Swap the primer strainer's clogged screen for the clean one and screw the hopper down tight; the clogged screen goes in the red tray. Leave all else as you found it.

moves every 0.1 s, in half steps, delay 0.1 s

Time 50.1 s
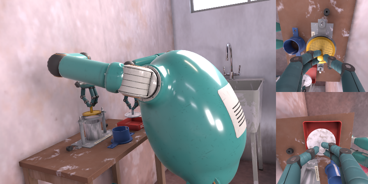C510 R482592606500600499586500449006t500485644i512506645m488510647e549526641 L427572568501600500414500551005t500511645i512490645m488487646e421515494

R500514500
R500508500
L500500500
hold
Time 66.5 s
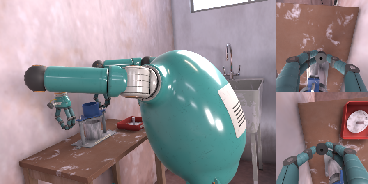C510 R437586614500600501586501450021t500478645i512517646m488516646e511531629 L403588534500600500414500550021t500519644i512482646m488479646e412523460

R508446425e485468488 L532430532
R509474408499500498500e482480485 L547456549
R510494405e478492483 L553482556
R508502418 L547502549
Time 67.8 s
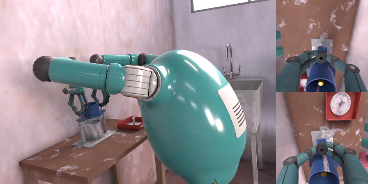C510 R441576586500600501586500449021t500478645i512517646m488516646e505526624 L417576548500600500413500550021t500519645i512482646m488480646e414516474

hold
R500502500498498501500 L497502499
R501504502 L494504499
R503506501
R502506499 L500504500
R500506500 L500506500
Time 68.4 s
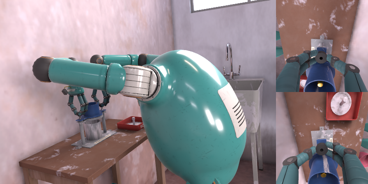C510 R441577586500600500587500450021t500478645i512517646m488516646e505527625 L417577548500600500413500550021t500519645i512482646m488480646e414516474

R500504500 L500506500
R500506500 L500506500
R500506500 L500506500
R500508500 L500508500
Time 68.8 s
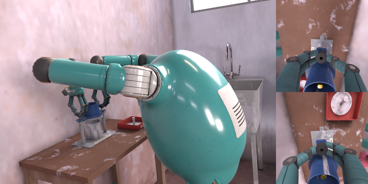C510 R441578586500600500587500450021t500478645i512517646m488516646e505527625 L417578548500600500413500550021t500519645i512482646m488480646e414517474

R500506500 L500508500
R500504500
hold
hold
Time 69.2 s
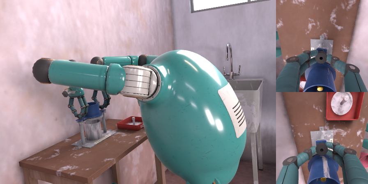C510 R441580586500600500587500450021t500478645i512517646m488516646e505528625 L417579548500600500413500550021t500519645i512482646m488480646e414518474

R500504500 L500502500
R500506500500506500500 L500506500500506500500
R500506500499534498500 L500506500500536500500
R500504500499566498500 L500504500500566500500t500482493i500513495
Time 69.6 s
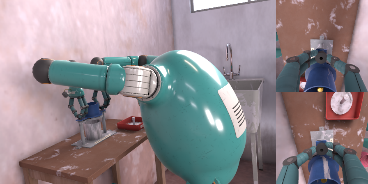C510 R441580586500600500584500446022t500478645i512516646m488516646e505528625 L416580548500600500416500555021t500519645i512482646m488480646e414518474

R500504500499582498500e500494500 L500504500500582500500t500479491i500515494m500518493
R500504500499582498500 L502504499499582498500t500476489i500517493m500520492
R501502502500552500500 L501504497499552498500t500475488i500518492m500521491
R501502502500520500500 L501502497500520500500
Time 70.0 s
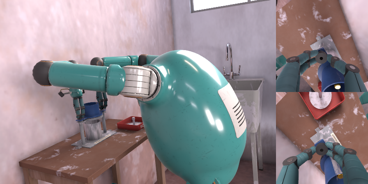C510 R441580586500600500543500410021t500478645i512516646m488516646e505527625 L416580549500600500458500591020t500519645i512483645m488481646e414520474

L501502497m500521492
Lt500474488
Rt500517493i500484494m500484494 Lt500480491i500514495m500517494
Rt500506498i500495498m500495498 Lt500493498i500505499m500506499
Rt500499500i500501500m500501500 Lt500501500i500499500m500499500
Rt500498500i500502500m500502500 Lt500502500i500498500m500498500
Rt500497500i500503500m500503500 Lt500502500i500497500m500497500
Rt500498500
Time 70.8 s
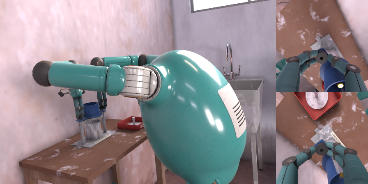C510 R441580586500600500539500408026t500476645i512518647m488518647e505527625 L417580548500600500461500592024t500522645i512482645m488479646e413520474

R500502500 Lm500499500
Rt500502500
R500498500500492500500t500503500 L500498500500492500500m500501500
R500496500500454500500i500504500m500504500 L500498500500456500500
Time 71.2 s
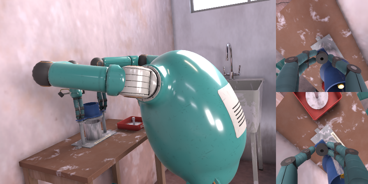C510 R441581586500600500539500408029t500474645i512520647m488520647e505528625 L417580548500600500461500592027t500523645i512480646m488478646e413520474

R498498497501420502500t500501500 L498498501500422500500t500499499e503486501
R489500479501430502500i500503500 L487500510500428500500
R485498467501454502500 L475498513500452500500
R507498484500464500500t500501500 L472500493500466500500m500503499
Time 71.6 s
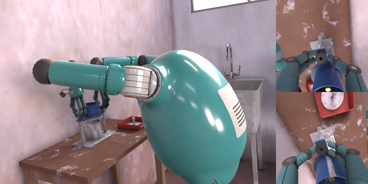C510 R440580584500600500574500433031t500475645i512524647m488523647e504528624 L416580549500600500426500568028t500522645i512478646m488475647e414518475

R536500516500470500500 L475502471501470502500i500505499m500508498
R541502540500482500500e546494533 L493502466501480502500m500512497
R533504550 L519500477m500514496
R507502538t500509499 L540498501m500512497
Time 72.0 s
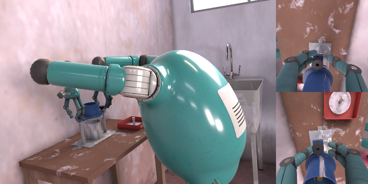C510 R444580586499600500587500450039t500468646i512524647m488524647e508528627 L412580544500600500413500550029t500522644i512479646m488473647e413518470

R479500523t500506499 L550500521t500501501i500499500m500504500
R457500498t500501500 L542502538t500501501i500498501m500497502
R450502479t500499500 L537504548i500498500m500495502
R458500462 L511504538t500491498
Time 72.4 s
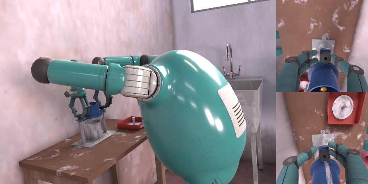C510 R442580591500600499587499450030t500477645i512524647m488524647e507528627 L419579547499600501413499549033t500531646i512480646m488482645e414517474

R470500455m500489498 L478500521t500493498
R489502460i500492499m500490498 L452502499t500499499i500499500m500498500
R516502476i500489498m500497499 L447502479t500501501i500498501
R540500501i500491498 L455500462t500502501
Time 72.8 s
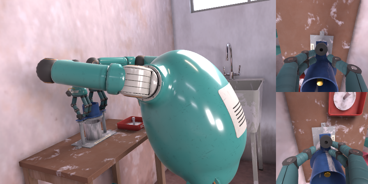C510 R436580582501600500587499451034t500476645i512529648m488523646e500529621 L418580553501600500414500550029t500523644i512474646m488478646e415518478

R550500523i500498499m500502500e542492533 L468502456i500509499
R540502539i500501500m500502501 L489502460i500509499
R530504545m500501501 L515502474i500503500m500511499
R507502538t500509499 L543500502m500509499
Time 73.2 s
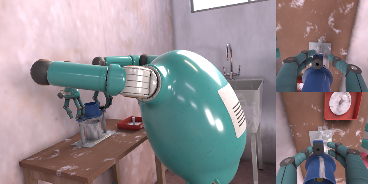C510 R443580585499600500587501450038t500468647i512522646m488523646e508528627 L412580545500600500413500550035t500524645i512475647m488469647e413519470

R480500524 L553500521i500499500m500503500
R457500498t500501500 L542500538i500499500m500499500
R449500478t500499500 L533502546e510494550
R457500461 L509502537t500491498i500499500
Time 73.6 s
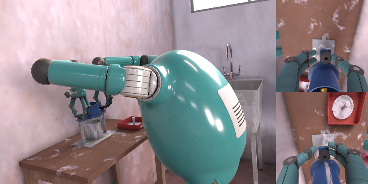C510 R441580591501600499587499450032t500477646i512523646m488528647e507528627 L420580548500600501413499550038t500533647i512477647m488478646e414518474

R470500455m500489498 L479500523t500493498
R489502460m500490498 L454502498t500498500
R516502476i500489499m500497499 L446502477t500501500
R540500501i500491499 L455500462
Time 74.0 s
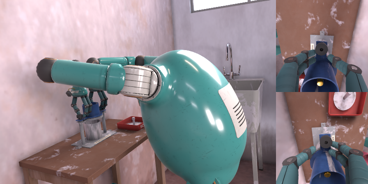C510 R436580582501600500587499450034t500475646i512529647m488523646e500529621 L418580553501600500414500550031t500523645i512474647m488477646e415518478

R551500522i500497500m500501501 L468502456i500509498
R539502537i500501500m500501500e546492533 L490502461i500508498m500508499
R530504545m500501500 L516502476i500502499m500511498
R507502538t500509498 L542500500m500509498
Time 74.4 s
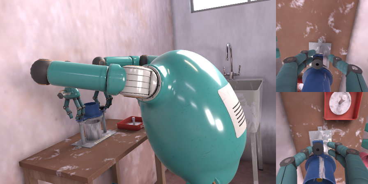C510 R444580586499600500587500450038t500468647i512522646m488523647e508528627 L412580544500600500413500550034t500525645i512477646m488471647e413518470

R480500524 L553500521i500499501m500502500
R457500498t500501500 L542500538i500499501m500499501
R449500478 L533502546m500498501
R455500462 L509502537t500490499
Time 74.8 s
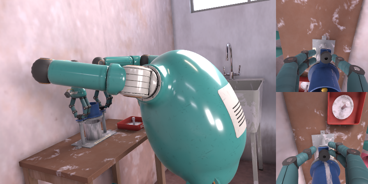C510 R442580591500600499587499450031t500476645i512524647m488524646e507528627 L419580547499600501413499549038t500533646i512477646m488478646e414518474

R470502455m500489499 L479500523m500499500
R489502460i500492499m500490499 L453502501t500498500
R516502476i500489498m500497500 L447502479t500501500
R540500501i500491498 L455500462
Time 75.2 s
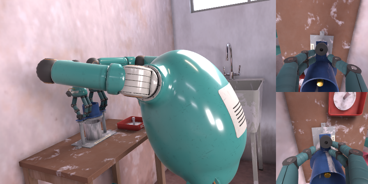C510 R436581582501600500587499450034t500475646i512529647m488523647e500529621 L418580553500600500414500550031t500524645i512474647m488476647e415519478

R551500522i500497500m500502500 L470500455i500509498
R539500537i500501500 L490502461i500508498m500508498
R530504545m500501500e537494526 L516502476i500502499m500511498
R507502538t500509498 L542500500m500509498
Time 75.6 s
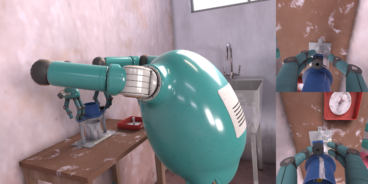C510 R444580586499600500587500450038t500468647i512522646m488524647e508529627 L412580544500600500413500550034t500525645i512476646m488471647e413519470

R480500524 L553498521i500499501m500502500e505490523
R457500498t500501500 L542500538m500499500
R449500478 L534502547t500494499
R457500461 L509502537t500490499
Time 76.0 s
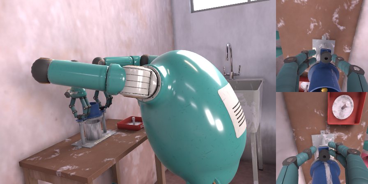C510 R441581591501600499587499450033t500476645i512524646m488528647e507528627 L420580548500600501413499550039t500533647i512476647m488478646e414517474

R470502455t500499500m500489498 L476500522t500493499
R489502460m500490498 L452502499t500498500
R516502476i500489499m500497499 L447502479t500501500
R540500501i500491499 L455500462
